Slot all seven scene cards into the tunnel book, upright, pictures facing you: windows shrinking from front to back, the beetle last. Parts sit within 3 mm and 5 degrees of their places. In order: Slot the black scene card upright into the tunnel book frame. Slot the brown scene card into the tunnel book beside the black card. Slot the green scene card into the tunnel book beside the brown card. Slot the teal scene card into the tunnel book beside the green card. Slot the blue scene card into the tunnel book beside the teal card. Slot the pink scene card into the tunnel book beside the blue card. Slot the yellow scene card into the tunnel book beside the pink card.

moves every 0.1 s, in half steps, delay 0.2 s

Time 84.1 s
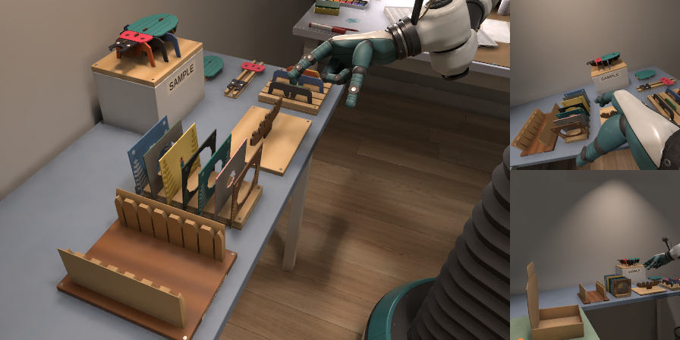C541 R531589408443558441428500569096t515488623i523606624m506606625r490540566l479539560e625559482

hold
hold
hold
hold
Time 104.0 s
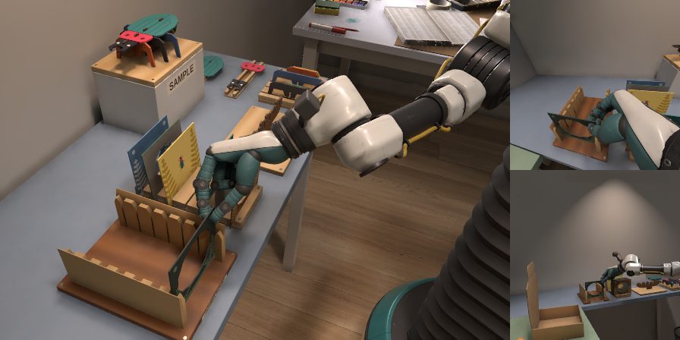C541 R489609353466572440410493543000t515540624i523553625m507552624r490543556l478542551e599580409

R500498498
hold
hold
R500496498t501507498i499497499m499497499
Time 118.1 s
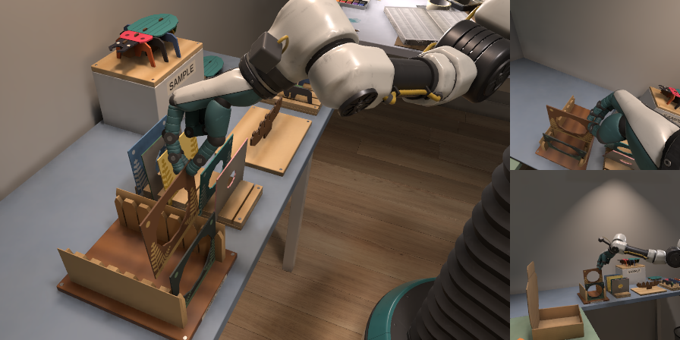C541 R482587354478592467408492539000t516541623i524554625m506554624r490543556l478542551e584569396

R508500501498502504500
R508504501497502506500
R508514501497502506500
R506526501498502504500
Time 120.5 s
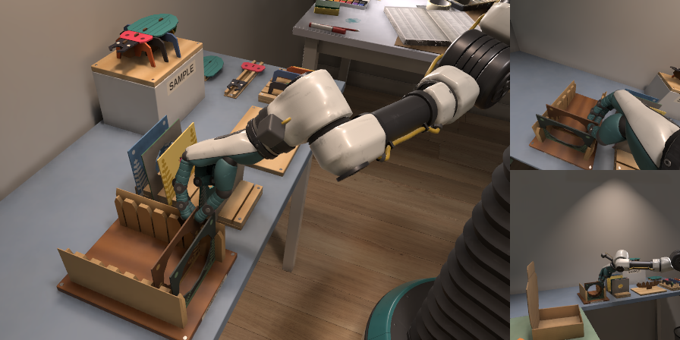C541 R483610354474590465409489541004t516538623i524558625m506558624r490543556l478542551e590573399

R502474500
R500458500i500501500r500500502l500499503
R500448502t499499500m500501500l501499503
R500452500r500498506l501499503
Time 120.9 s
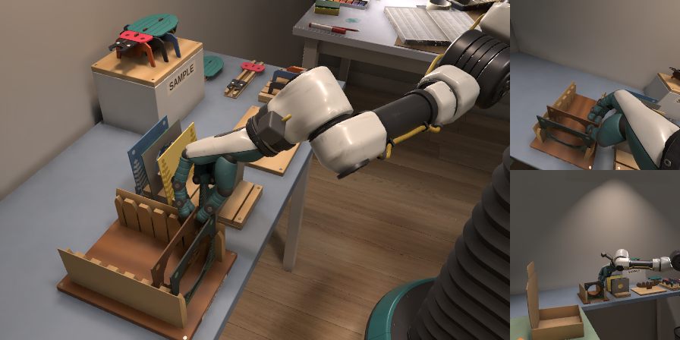C541 R483607354474590465409489541009t516535624i524559625m506559625r490542558l478540555e589573399

R502466500t500499500
R502480500r500499505l500500502
hold
Rt500499500
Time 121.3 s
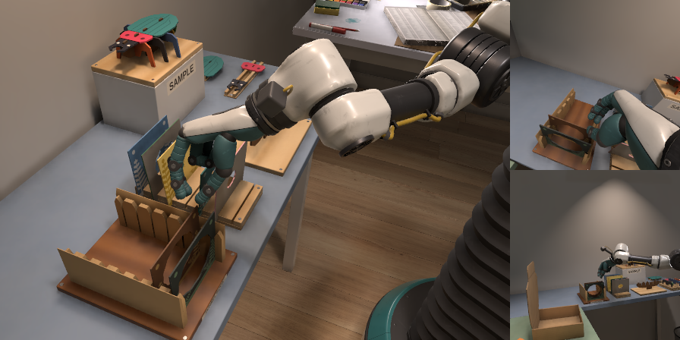C541 R483599354474590465409489541010t515535624i524560625m506560625r490540564l479539558e588572398

hold
Rl501500501
B500498502
B499493506
B498486512
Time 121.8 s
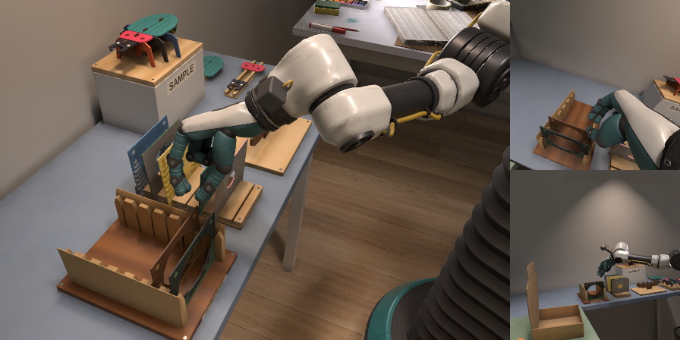C541 R482598354474590465409489541011t515534624i524560625m506560625r490540566l479539560e588572398

B497478519
B496470526
B495464531
B495460535
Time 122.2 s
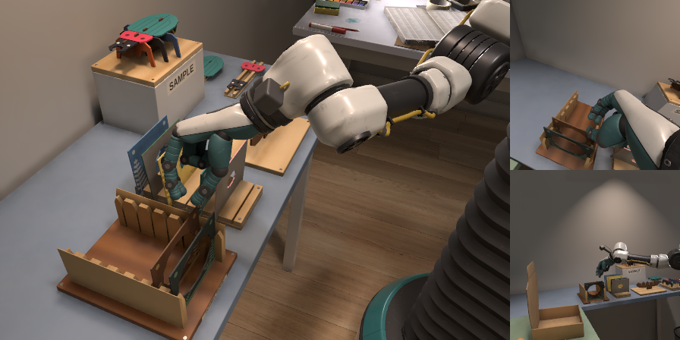C541 R480598352475590464407489536011t515534624i524560625m506560625r490540566l479539560e583572402

B495457538
B495453541
B495452543
B495451543
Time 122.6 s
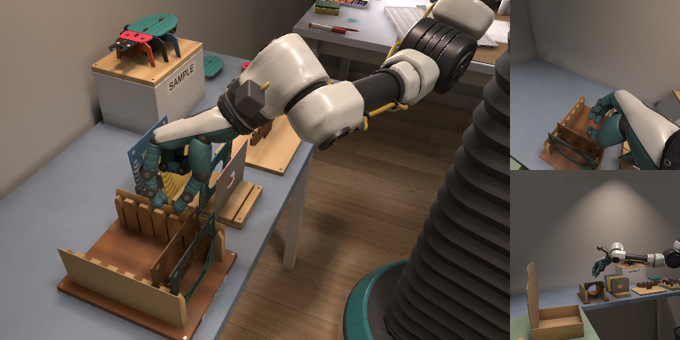C541 R475599348479590462404489527011t515534624i524560625m506560625r490540566l479539560e574572407

B495452542
B495455539
B495459536
B496464532
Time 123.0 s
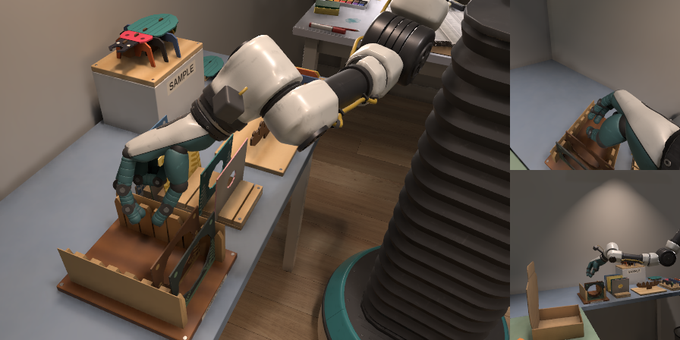C541 R468599341485590459401489514011t515534624i524560625m506560625r490540566l479539560e557572413

B496469527
B497476521
B498484515
B499492508
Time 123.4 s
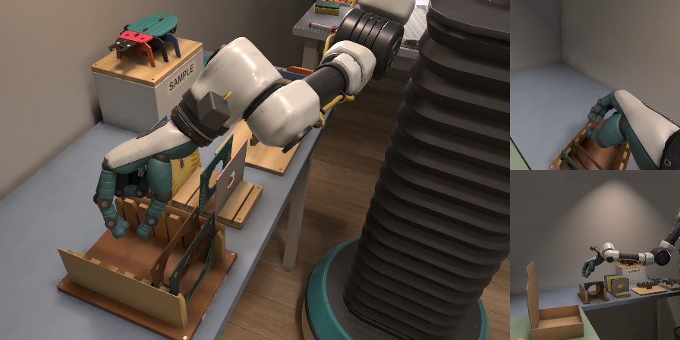C541 R465599336488590458401489505011t515534624i524560625m506560625r490540566l479539560e548572416

hold
hold
hold
hold
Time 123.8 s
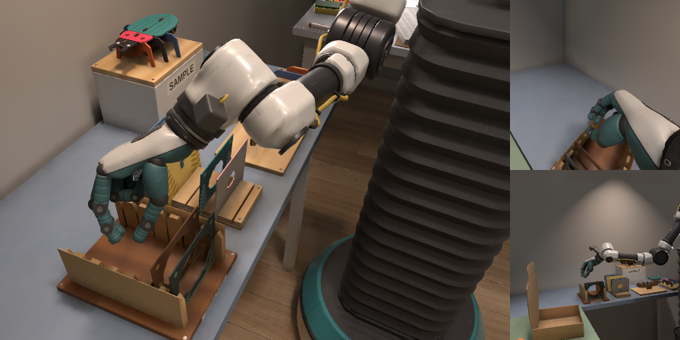C541 R466598335489590458401489504011t515534624i524560625m506560625r490540566l479539560e547572416

hold
R499496506502494500500
R500496512504484501500
R499494524506468499500
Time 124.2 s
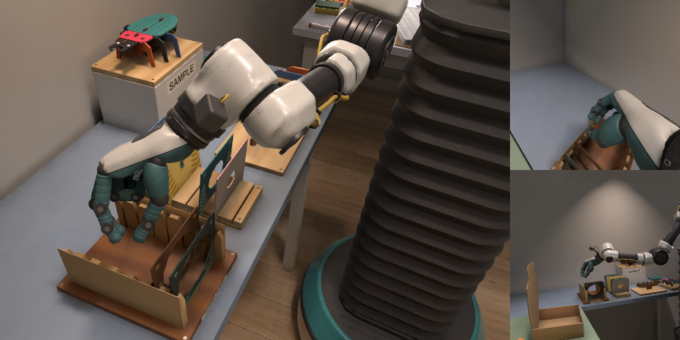C541 R465599336489590458401489502011t515534624i524560625m506560625r490540566l479539560e546572416

R498492534510452499500
R494492544514438502500
R494492550516430502500
R495492554516424504500
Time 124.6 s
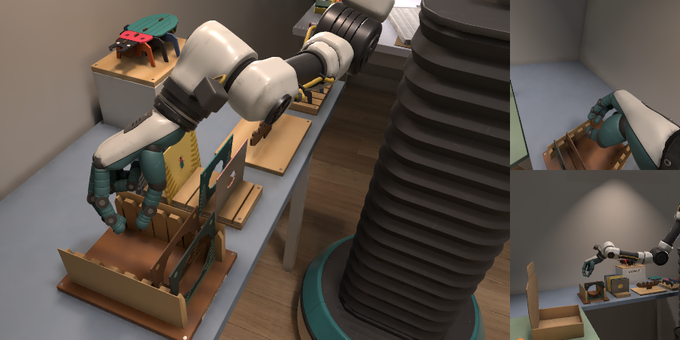C541 R465598341500592462403490477011t515534624i524560625m506560625r490540566l479539560e542574423

R497492554515422508500
R497494554515422510500
R497494554513422512500
R497494552511424511500
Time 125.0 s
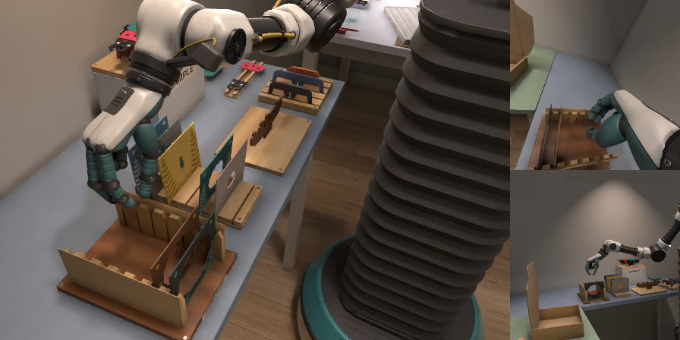C541 R463598354513597479435492425011t515534624i524560625m506560625r490540566l479539560e526568441

R497496552510426513500
R497496552508426515500
R499498554506424515500
R499500556502424516500
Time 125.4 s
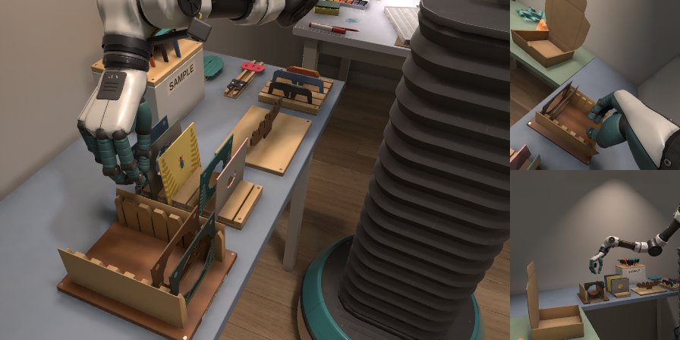C541 R462598365511599493483495402011t515534624i524560625m506560625r490540566l479539560e516560448

R499500556500422518500
R499502558498422518500
R501500557496422516500
R501502559494422515500
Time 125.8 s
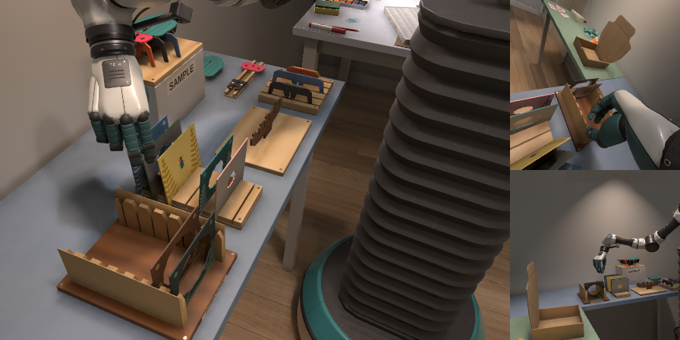C541 R461599377501600497538496407011t515534624i524560625m506560625r490540566l479539560e511554450

R499502558492422515500
R499502554490428513500
R500500548491436511500
R499500536493454507500
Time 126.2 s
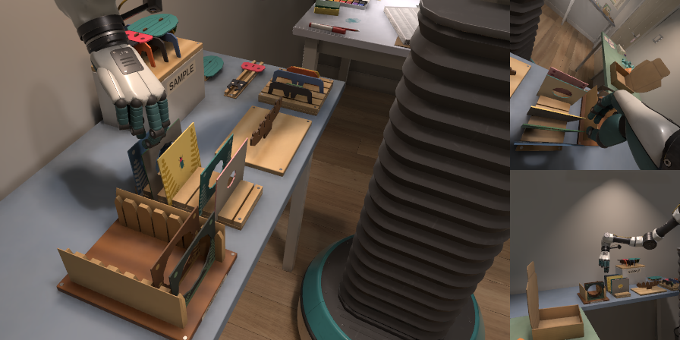C541 R460600387494599490577498436011t515534624i524560625m506560625r490540566l479539560e509551449

R501500522495472505500
R503498510
R503496504500496502500
hold
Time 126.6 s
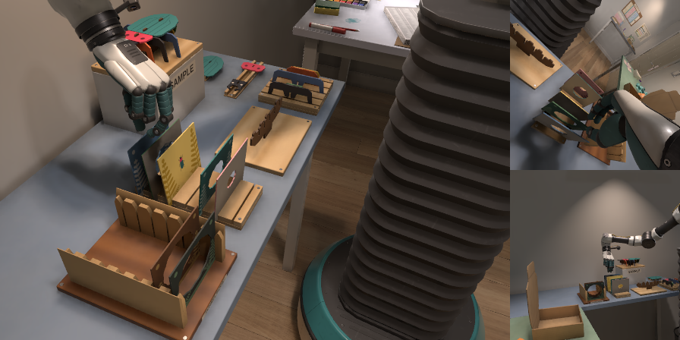C541 R460601393493598484592499461011t515534624i524560625m506560625r490540566l479539560e507549447

hold
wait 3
R504498499
hold
hold
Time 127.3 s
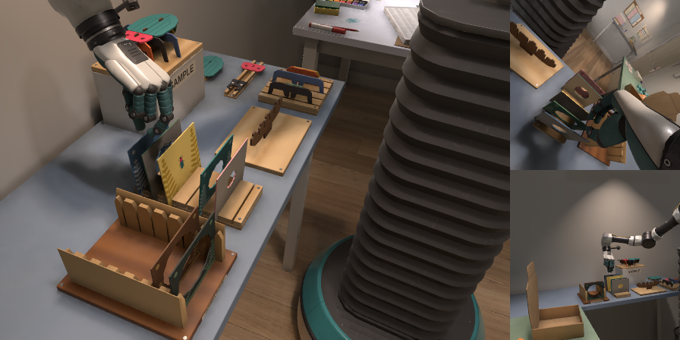C541 R460601393493598484592500461011t515534624i524560625m506560625r490540566l479539560e507549447

hold
R502502500499500496500
R502510498497500490500
R504524497495500489500
R504536497497500492500
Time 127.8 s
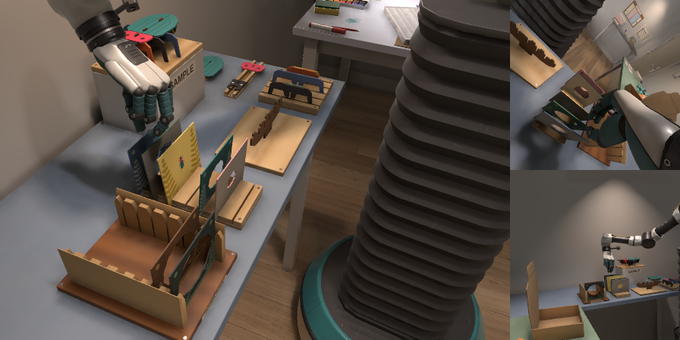C541 R460601393495598483592498461011t515534624i524560625m506560625r490540566l479539560e507548444

R504534499
R506522501
R504508502
hold
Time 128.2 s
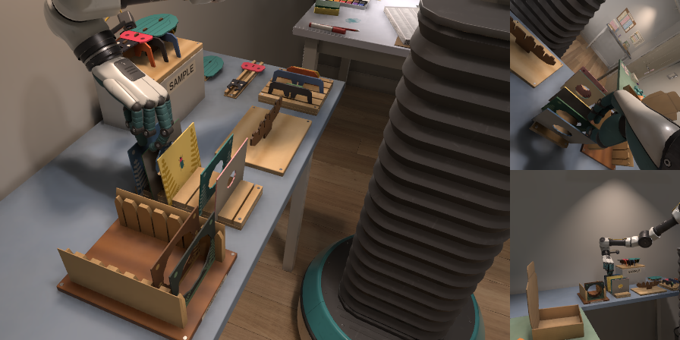C541 R460608392501598481592492461011t515534624i524560625m506560625r490540566l479539560e507547438

hold
hold
R506496501
hold
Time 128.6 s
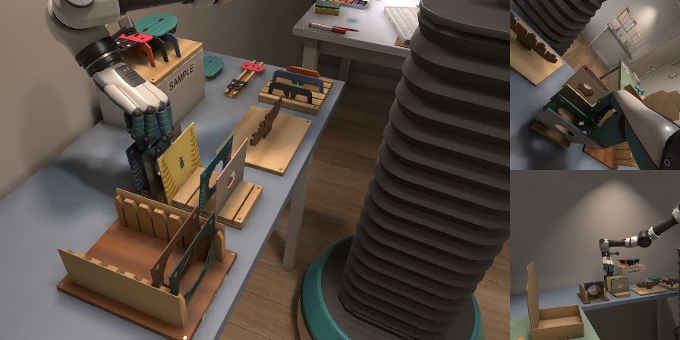C541 R460610392500598481592492461011t515534624i524560625m506560625r490540566l479539560e507546436

Rt500504500i500496500m500495500
R506498503
R506490503t500504500i500496500m500495500
R506476501500500502500t500504500i500495500m500495500
R504452502501500506500m500501500
R506424503503500508500t500503500i500495500m500501500
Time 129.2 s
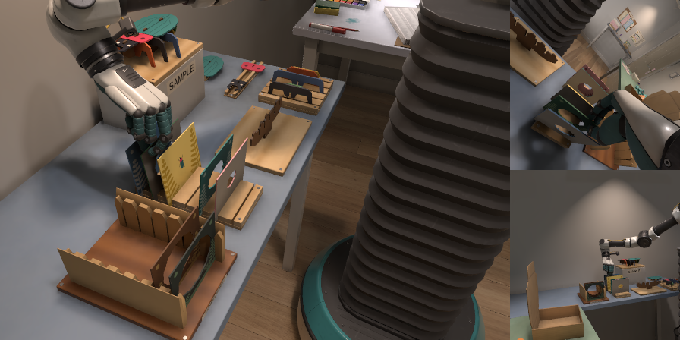C541 R460609392500598481592492461003t515538624i524556625m506555625r490540566l479539560e507547438

R506406503503500508500t500504500
R506398501503500506500t500502499i499499499m500497499
R506404497501506504500t501509497i498496498m499493498r500500498l500500498
R507414493500516502500t501515494i497492497m499490496r500500497l500500497
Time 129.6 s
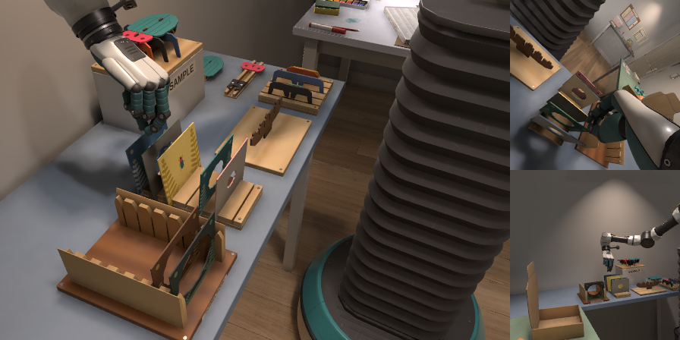C541 R460594392495598483592498461000t515541624i524551626m506555625r490540566l479539560e506546449

R508438487500532500500t502515494
R511464477500552498500i498492497r500500497l501500497
R516482470498566498500t501506498i499496498m500498499r500500497
R518492466496574498500t501500500i500498499m501500500l501501498
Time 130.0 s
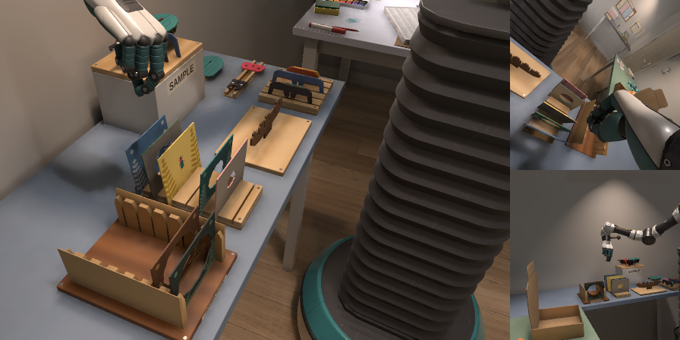C541 R461579390491599486585500447000t515544623i523550625m506550624r491540563l479539557e504543458

R516496466496576499500t500500499i500499499m500501500r499501497l500500498
R515498466498576500500t500501499i500499500r499501499l499501499
R515498466498572500500m499499500
R515498466496570499500m500499500
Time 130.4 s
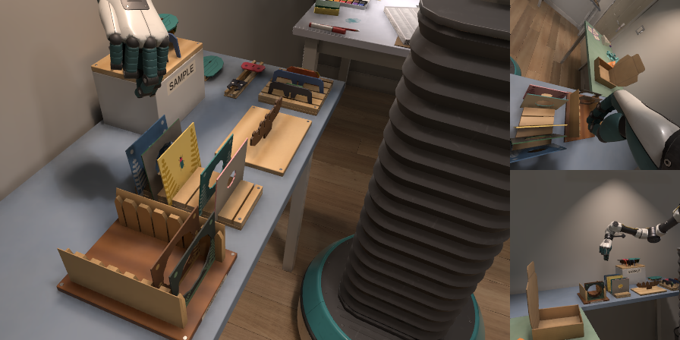C541 R463578384485599491547499411000t515542623i524551625m506551625r490541559l479540554e505541471

R515500464496570499500i499498499
R513500463498572502500l501500501
R513498463498574502500r500501501
R513496463498576502500
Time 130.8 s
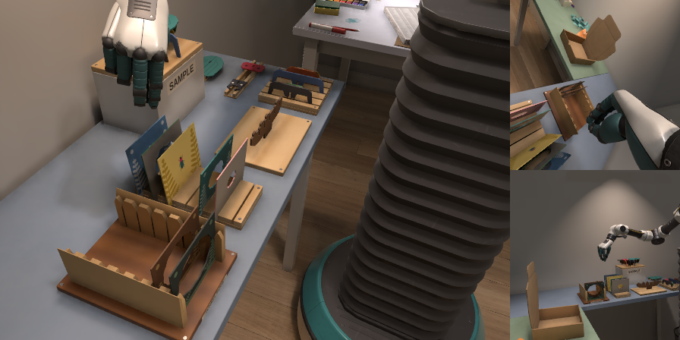C541 R466578377483599498498497400000t515542623i523551625m506551625r490541560l478541554e511552469

R513498463498576502500
R513498465500576502500
R513500463500578500500
R513500463500580500500
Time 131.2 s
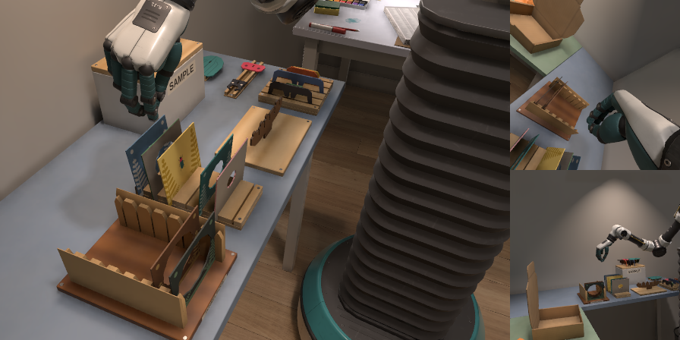C541 R468578370483598504447495415000t515542623i523551625m506551625r490542561l479541555e527570446

R515500462502580502500
R515498462502582502500
R515498462502582502500
R515498462502582502500
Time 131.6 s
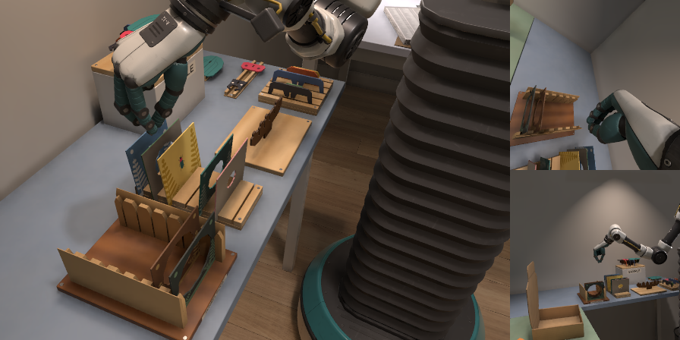C541 R470578363488598512410494457000t515542623i523551625m506551625r490542561l479541555e542571419

R515502464502578502500
R512506467502570502500
R509518477502556502500
R508530487500536500500
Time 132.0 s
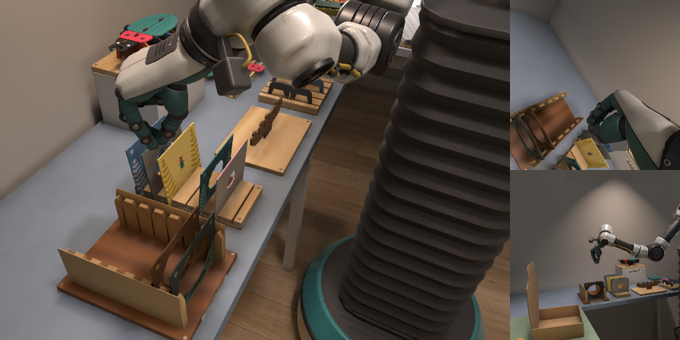C541 R473579355495598518401493512000t515542623i523551625m506551625r490542561l479541555e546561401

R505534495500518500500
R504524499
R504512501500502500500
R504504501
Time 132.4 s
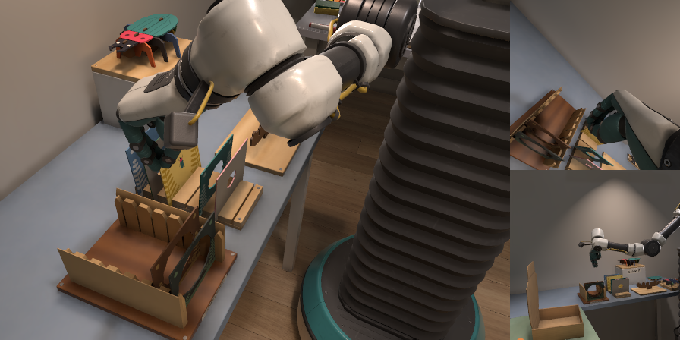C541 R474586352499598519406492535000t515542623i523551625m506551625r490542561l479541555e546558397

hold
hold
hold
R501496506500490500500t500502500i500499500
R501498510500480500500t500498501i500503500m500504500r500500502l500500501
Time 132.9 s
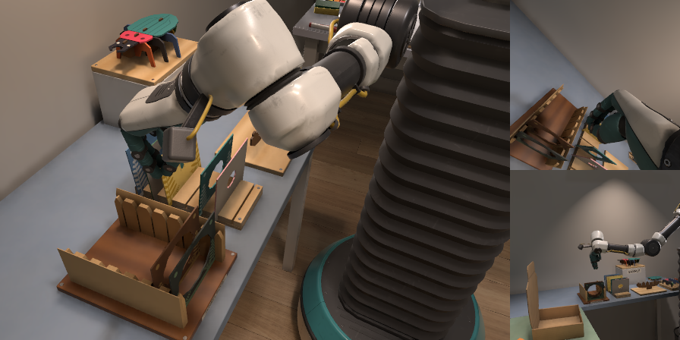C541 R474587352499598519407492535000t515542623i523551625m506551625r490542561l479541555e546558397

R497502520500462500500t500493501i501509501m500507500r500499505l500500502
R494502528498442500500t500492501i501508500m500508501
R493504535500428498500i500506500r500499503l500500502
R493504539500420498500
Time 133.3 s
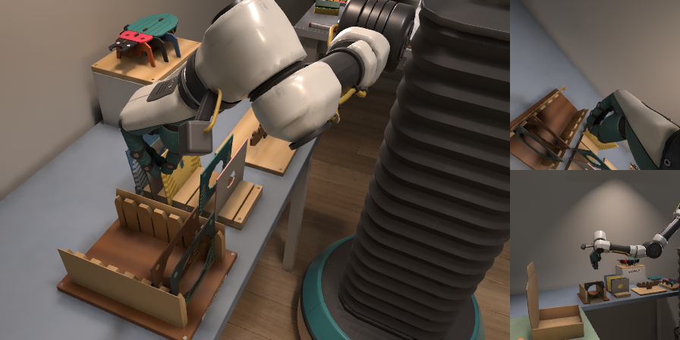C541 R473587354497598519403493521000t515540624i523554625m506555625r490541563l478541556e547562401

R491504539500418498500m500501500
R491504539500418500500l500499501
R491506539500416500500
R493508539500418498500
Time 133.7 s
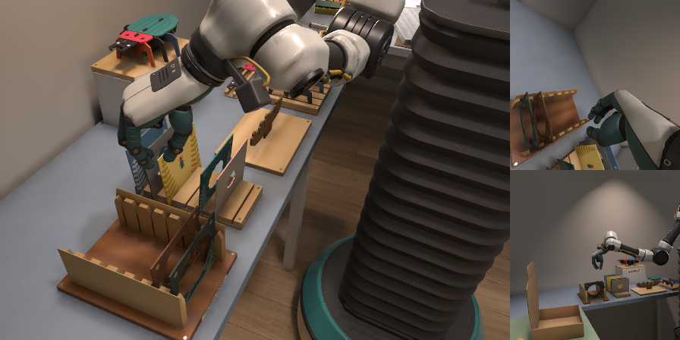C541 R470589362488598514408494460011t515534625i523560625m506560626r490540566l478541558e543575426

R491506537502418498500
R491506537502418498500l501499501
R491508537502420498500
R491510539500422498500
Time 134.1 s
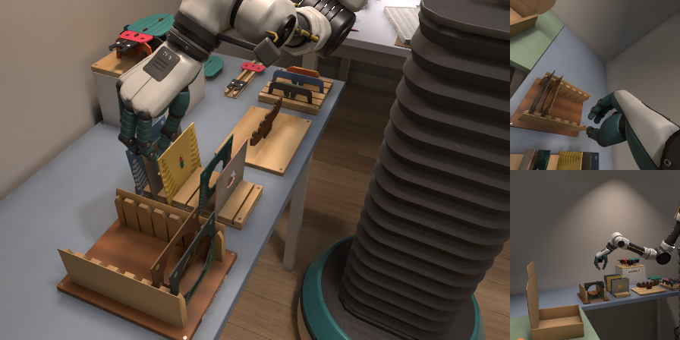C541 R468591369482598506446495416011t515534625i523560625m506560625r490540566l478540559e529571452

R489510537500426498500
R487508535502428498500
R488508533502430498500
R488508533502432498500
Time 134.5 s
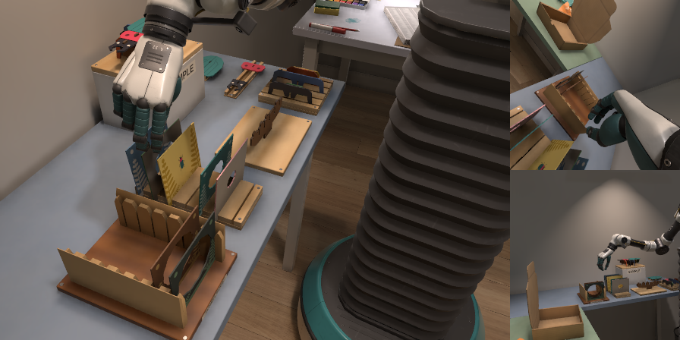C541 R466594377482598497499497400011t515534625i523560625m506560625r490540566l479539560e515557469

R488510533502432498500
R488510533502432500500
R488510533502428500500
R488510533502426500500
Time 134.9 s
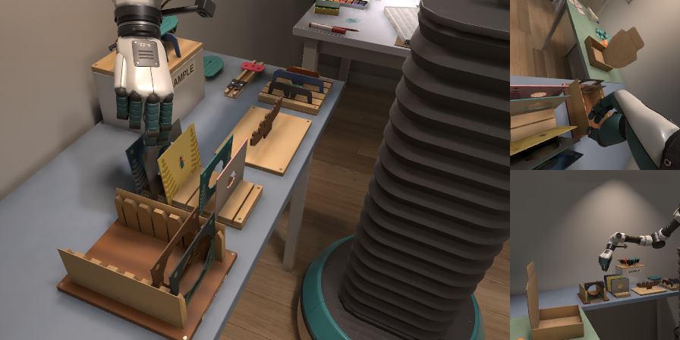C541 R463597383485598491546499411011t515534625i523560625m506560625r490540566l479539560e510551466

R490510529500428500500
R492510527502436502500
R497506520502454502500
R500502514502472502500
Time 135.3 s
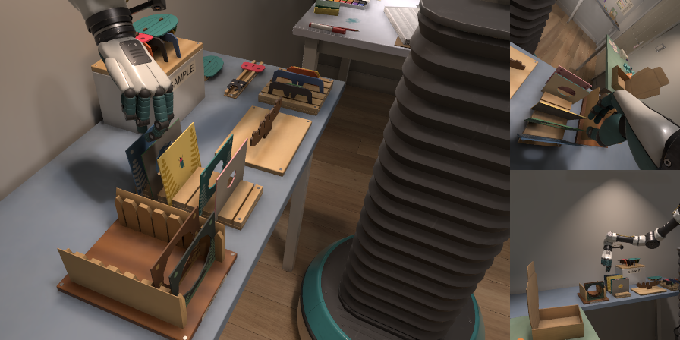C541 R461599390491598484584499445011t515534625i523560625m506560625r490540566l479539560e508550451

R503500508502486500500
hold
hold
hold
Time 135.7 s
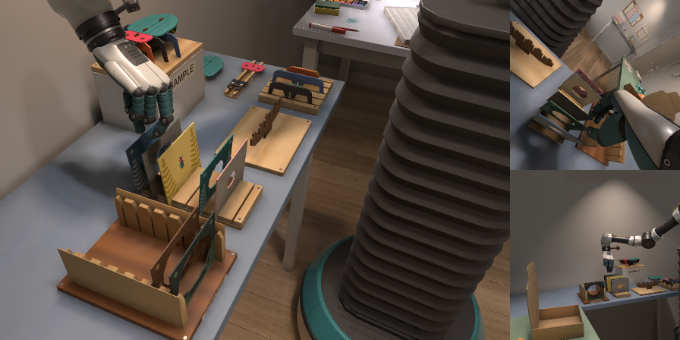C541 R460601392494598483592499462011t515534625i523560625m506560625r490540566l479539560e507549446

R502504502499500496500
R501512504497500492500
R503526504497500490500
R504536502497500492500
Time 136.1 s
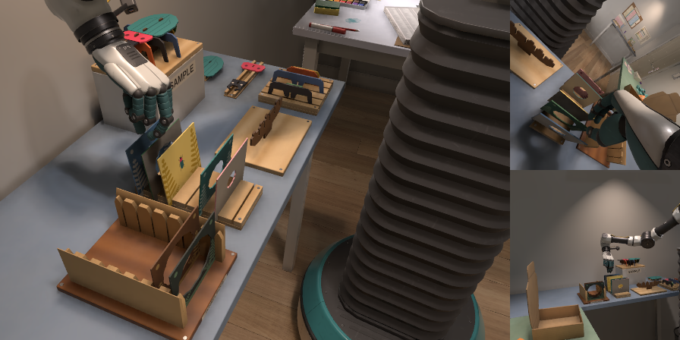C541 R460602392497598483592496462011t515534625i523560625m506560625r490540566l479539560e507548444

R504534502
R504522501
R504508502
R506500503
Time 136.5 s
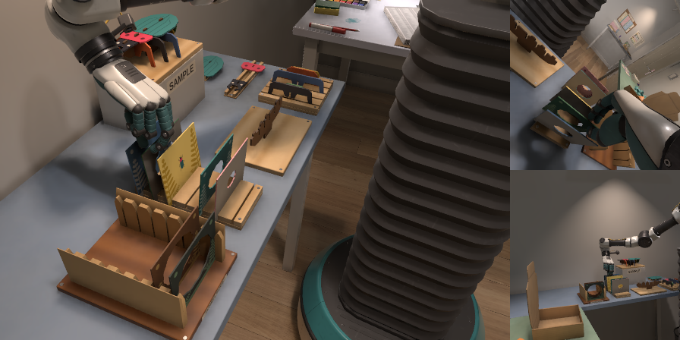C541 R460609392501598481592492462011t515534625i523560625m506560625r490540566l479539560e507547437

hold
hold
hold
hold
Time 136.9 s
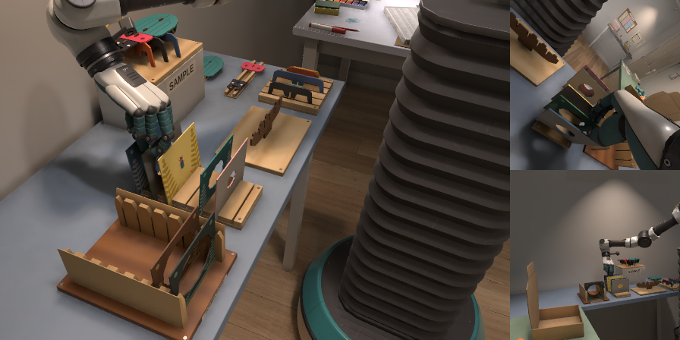C541 R460610393500598481592492462011t515534625i523560625m506560625r490540566l479539560e507547437

hold
hold
R506494503
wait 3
Rt500506500i500495500m500495500
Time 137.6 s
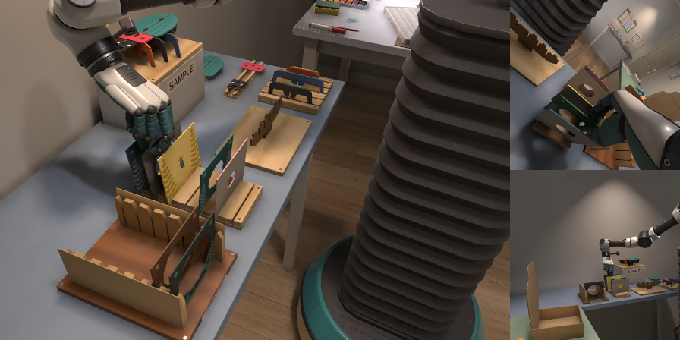C541 R460610393501598481592492462011t515534625i523560625m506560625r490540566l479539560e507547437

hold
Rt500506500i500494500m500495500
Rt500506500i500494500m500494500
R506492501t500503499i500498499m500499499
R506482501500500502500t501509497i499497498m500497498r500500499l500500499
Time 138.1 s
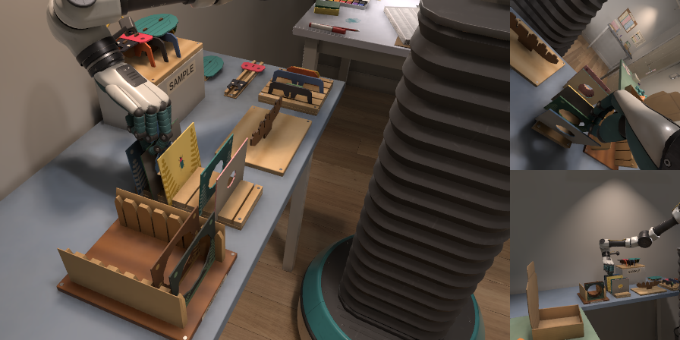C541 R460610393501598481592492462000t515540625i524555626m506555626r490540566l479539560e507547437

R504466501501500504500t502515494i498494497m500494496r500500497l501500497
R504438502503500506500t502517493i498492497m499492496
R506414503503500508500i498491497m499491496r500500497l501500497
R508400501503500508500r500500497l501500497
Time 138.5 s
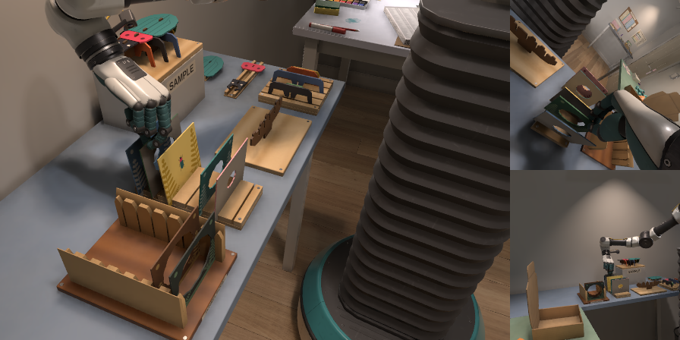C541 R460603393498598482592495462000t515542624i524555626m507554625r490540563l479539557e507548443

R508400499501502506500
R507410495502510502500i498491496r500500497l500500498
R507426491500522500500
R510452481498542500500r500501497l500501498
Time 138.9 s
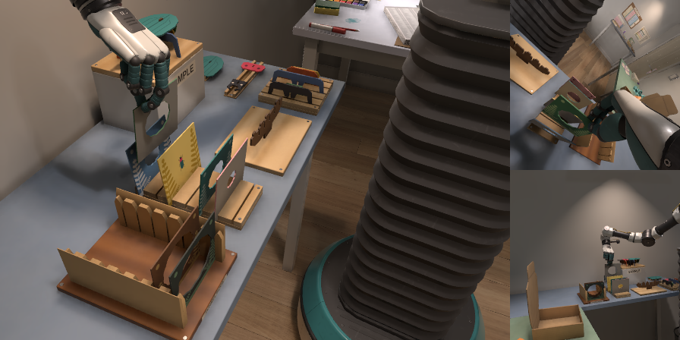C541 R461584392493598484591500459000t515542624i523554625m506554625r490540560l479539554e504544452

R513474474498560498500
R516488468498572498500
R517494464496578498500r499501499l500501499
R516498466496576499500
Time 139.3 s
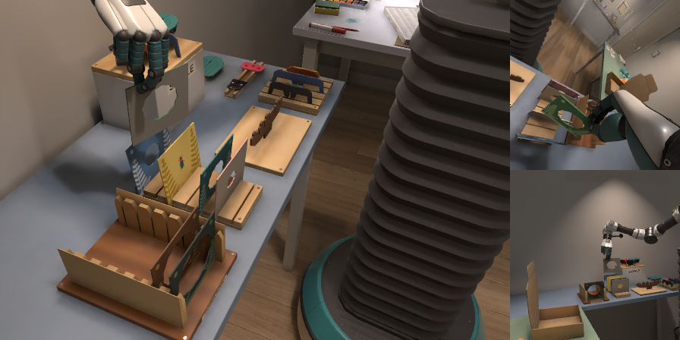C541 R462578387488599488569500428000t515542624i523554625m506554625r490540558l479540552e504541464

R515500466496574499500
R515500466498570500500r500501499l500501499
R515498466496570499500
R515498466498570502500
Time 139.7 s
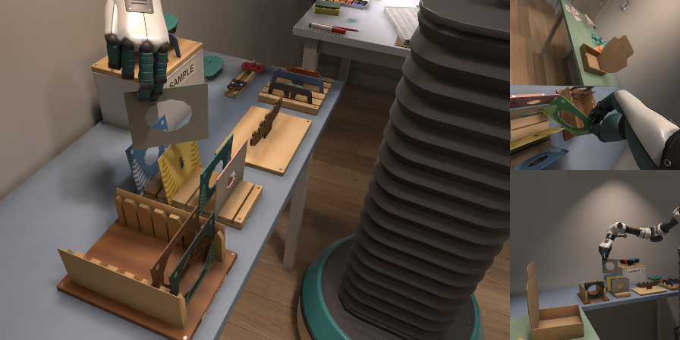C541 R465578381484599494523498403000t515542624i523554625m506554625r490541557l478541551e506542473

R515498464498574502500r500502499
R513498461498576502500
R511498463498574502500
R513498463498574502500
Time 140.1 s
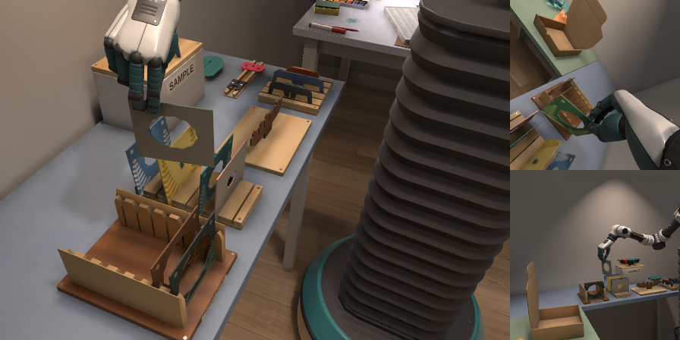C541 R467578374482598501472496404000t515542624i523554625m506554625r490543556l478542551e516559463

R513500465500576502500
R515500464500578502500
R515500462500582502500
R517498462502582502500
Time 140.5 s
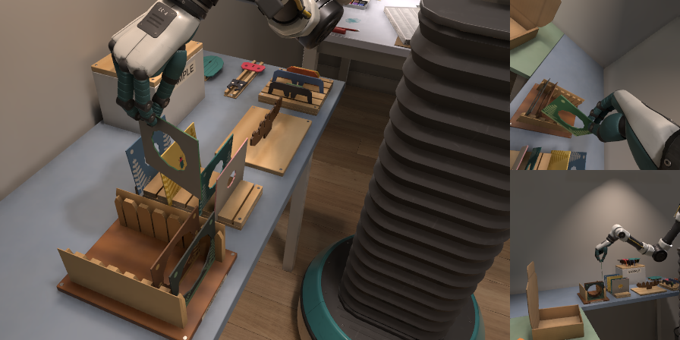C541 R469578367484598508427494432000t515542624i523554625m506554625r490543556l478542551e533573436

R515498462502582500500
R515500462502582502500
R515500462502582502500
R515504466502574502500
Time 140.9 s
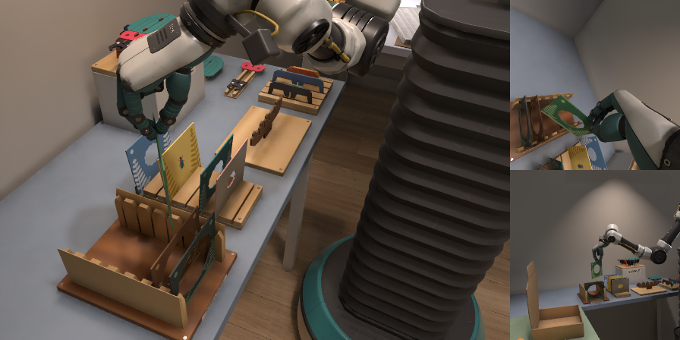C541 R472578359491598516401493484000t515542624i523554625m506554625r490543556l478542551e545569412

R512510471502564502500
R508524481500546502500
R505532491500528502500
R504530497
